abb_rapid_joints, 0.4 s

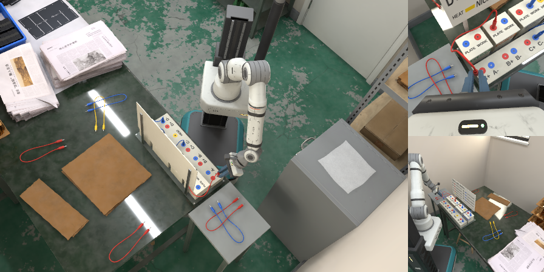R joints -16 34 118 -55 42 135, 540 11 140, 16 -52 -84, -95 -31 0, 11. Torso joints 506. Base. Camera 1343 -179 1888, -50 4 -87, -9 99 10
MoveAbsJ [-15.9,33.9,118.1,-55.1,41.6,134.5], vmax, fine, tool0;
g_MoveTo 10.7;
Set_torso [505.7];
Set_base [0.0,0.0,0.0];

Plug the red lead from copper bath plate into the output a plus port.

MoveAbsJ [-18.4,39.6,125.1,-81.3,45.0,157.5], vmax, fine, tool0;
g_MoveTo 0.0;
